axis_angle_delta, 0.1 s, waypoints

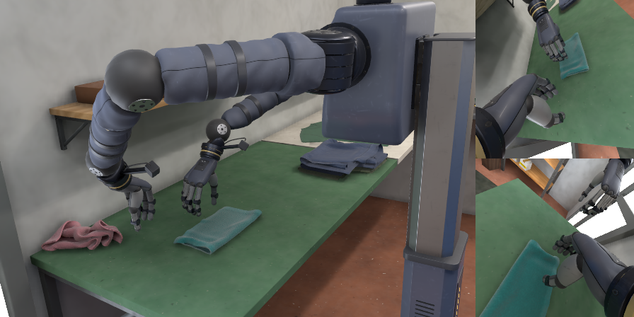R 492 64 108, 0 -1 -100, 3 100 -1, 62, tips 15 8 124, 21 85 125, 4 86 125, -12 86 122, -27 89 109. L 508 292 162, 0 0 -100, -32 95 0, 42, tips 15 -18 124, 21 -75 126, 4 -76 125, -12 -76 122, -27 -78 109. Base. Camera -252 993 647, 53 -79 -32, -84 -54 -5

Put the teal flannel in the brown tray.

right position: 0.0 -2.1 0.5; rotation: 0.99 0.10 0.07 0.6; gripper: 6.4; thumb: 0.0 0.0 0.0; index: 0.0 0.1 0.0; middle: 0.0 0.1 0.0; ring: 0.0 0.0 0.0; little: 0.0 0.0 0.0
left position: 0.1 0.0 0.1; rotation: -0.88 -0.21 -0.43 0.2; gripper: 4.2; thumb: 0.0 0.0 0.0; index: 0.0 0.1 0.0; middle: 0.0 0.0 0.0; ring: 0.0 0.0 0.0; little: 0.0 0.0 0.0
base: 0.0 0.0 0.0
